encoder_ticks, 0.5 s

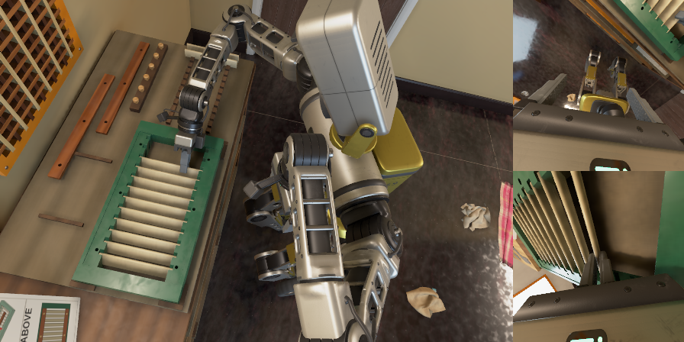R joints 75 62 -88 121 -96 49 -100, 411 -130 51, 23 53 -82, -32 -75 -58, 7. L joints 128 37 -78 130 -44 95 -82, 216 103 285, 0 0 -100, 0 -100 0, 110. Torso joints 364. Base. Camera 403 340 950, -20 -42 -89, -97 20 12
2897,2756,1047,3424,953,2605,906,7,3504,2473,1161,3527,1545,3131,1118,110,364,0,0,2048

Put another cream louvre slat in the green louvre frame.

2896,2756,1046,3424,951,2604,906,18,3504,2473,1161,3527,1545,3132,1118,110,364,0,0,2048
